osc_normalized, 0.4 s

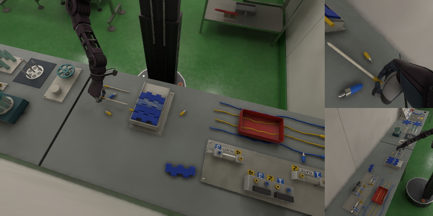R 534 -128 19, 4 0 -100, 100 -5 4, 0, tips 15 29 89, 16 46 91, 5 37 53, -8 35 48, -18 34 43. Base. Camera 869 312 808, -42 -14 -90, -28 96 -2

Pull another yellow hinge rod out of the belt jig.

[0.013, -0.092, -0.118, -0.003, 0.033, 0.000, 1.00, 0.000, 0.000, 0.000, 0.000, 0.000, 0.000, 0.000, 0.006, -0.006, 0.001, 0.011, -0.009, -0.002, 0.006, -0.005, 0.000, 0.000, 0.000]
